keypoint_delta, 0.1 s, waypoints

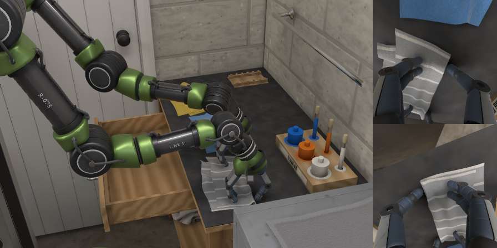R 131 830 939, -6 100 -2, -100 -6 3, 47, tips 0 -32 145, 12 32 147, -12 32 147. L 114 831 1116, -6 100 -1, 96 6 29, 48, tips 0 33 145, 12 -32 146, -12 -32 147. Base. Camera 1649, -2 53 85, 100 5 0

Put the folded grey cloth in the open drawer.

R498503499490499501511501501t500504500i500495500m500495500 L498502498490500499507500504t500496500i500505500m500505500 B500499500
